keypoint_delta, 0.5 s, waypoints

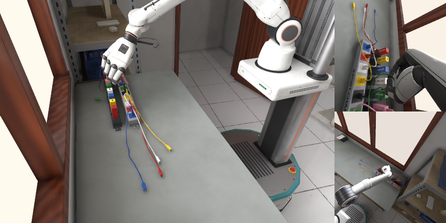R -239 519 906, -42 90 9, -21 -1 -98, 0, tips 24 56 154, 27 73 157, 9 62 100, -14 57 89, -30 56 80. Base. Camera 651, 0 61 80, 100 0 0

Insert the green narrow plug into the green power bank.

R477443510502499504500499495t501507497i501493496m500500492r500501493l500502493 B500500500
